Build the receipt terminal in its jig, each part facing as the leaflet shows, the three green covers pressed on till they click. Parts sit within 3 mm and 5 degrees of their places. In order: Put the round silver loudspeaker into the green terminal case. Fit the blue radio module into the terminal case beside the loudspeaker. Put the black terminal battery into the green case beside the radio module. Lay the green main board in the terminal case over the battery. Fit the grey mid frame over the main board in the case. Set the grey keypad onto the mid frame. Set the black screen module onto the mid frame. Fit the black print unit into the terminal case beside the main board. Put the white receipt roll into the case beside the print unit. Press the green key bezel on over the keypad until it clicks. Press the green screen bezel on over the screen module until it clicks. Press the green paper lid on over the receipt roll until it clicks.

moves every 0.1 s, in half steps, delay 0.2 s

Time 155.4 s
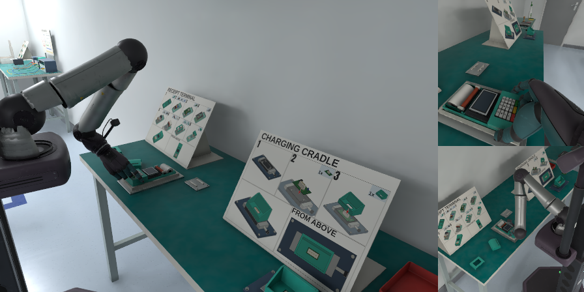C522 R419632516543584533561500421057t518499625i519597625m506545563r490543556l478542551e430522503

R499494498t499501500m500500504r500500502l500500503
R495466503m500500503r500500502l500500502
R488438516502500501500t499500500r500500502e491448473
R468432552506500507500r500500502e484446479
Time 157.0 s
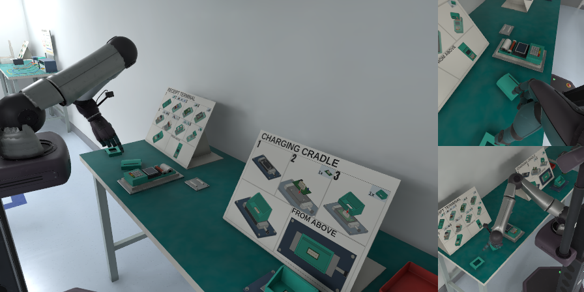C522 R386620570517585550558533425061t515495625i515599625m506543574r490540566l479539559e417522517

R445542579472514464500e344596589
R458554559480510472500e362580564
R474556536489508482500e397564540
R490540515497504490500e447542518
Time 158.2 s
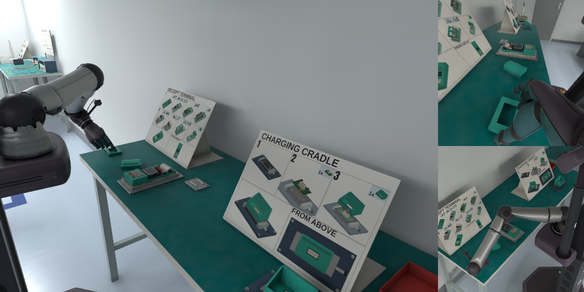C522 R373633591545585527552500415061t515495625i515599625m506543574r490540566l479539559e380545540

R499522498
R499512498t500504500i500495500
Rt500504500i500495500
Ri500495500
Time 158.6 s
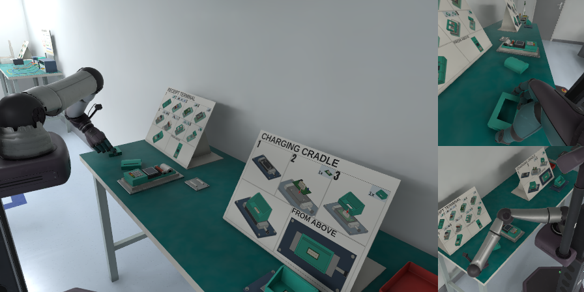C522 R374638591545585528553499415055t515499625i515594625m506543574r490540566l479539559e379549541

Ri500497500
Rt500511501i500489501m500500498r500500498l500500498
Rt500520500i500481500m500500497r500500497
R499492498t501523500i501478500m500500497r500500497l500500497
R501462496503500503500t500524500i501477499m500500497r500500497
R507428488506498509500m500500497r500500497l501501498
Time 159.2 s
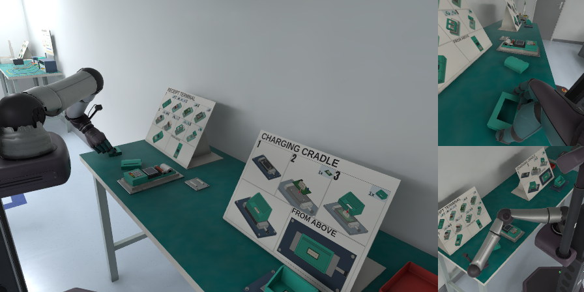C522 R374638591545585528553499415051t515501625i515591625m506544572r490540564l479539558e379549541

R523406471515494519500m500500497r500500497l501501498
R541406452522490529500t502523499m500500497r500500497l500501498
R559424433528486534500
R570442419530484535500m500500497r500501497l500500498
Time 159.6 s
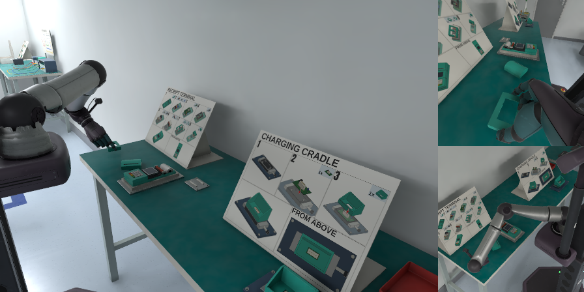C522 R374629590541586532554505416051t514502625i515590625m506544569r490540560l479540555e385540538

R579462407529484530500
R586474394522488521500t501523500m500500497l500501498
R593486382510492506500
R599494374497498490500t500523500m500501498r499501499l500501499e556450408
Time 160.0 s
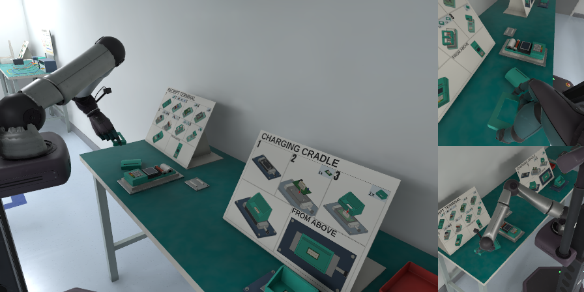C522 R385618578520585550558531424050t515502625i515591625m506544565r490541557l479541553e410520521

R602498371489502480500e536460426
R605500373483504474500e522468442
R605502375475506467500r500502500e511476462
R604504377470508465500e506486478
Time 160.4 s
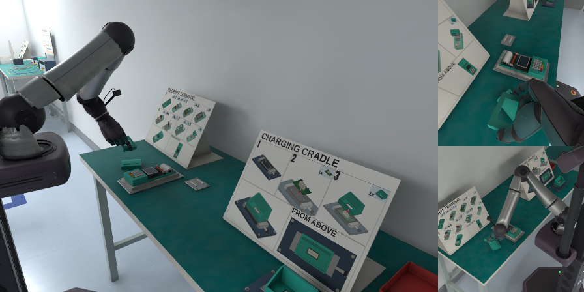C522 R402616557519583552561532427051t515502625i515590625m506544563r490542556l478542551e421510503

R596512385471508470500e510498483
R586522396478506479500e518506483
R564536421486502487500e523520492
R541544445
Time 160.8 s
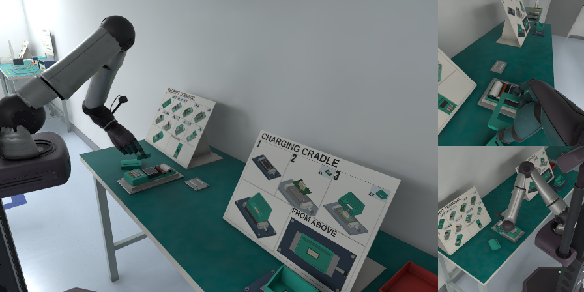C522 R421617536537585538562509422051t515502625i515590625m506545562r490543556l478542551e423506497

R519536472497500497500
hold
hold
hold
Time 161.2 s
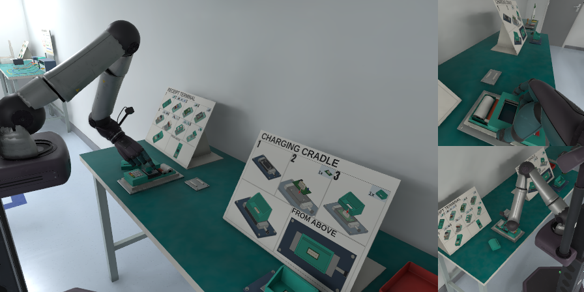C522 R430623525542585533561501421051t515502625i515590625m506545562r490543556l478542551e427510496

hold
R501500498
R506504498498500501500
R508508498
R504510499
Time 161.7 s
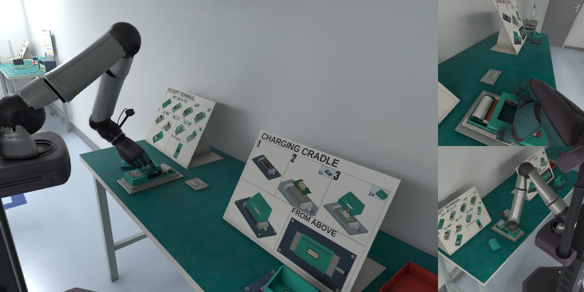C522 R431625524542585532561500421051t515502625i515590625m506545562r490543556l478542551e427511497

R501510498
R499510498
R499510498
R498512499
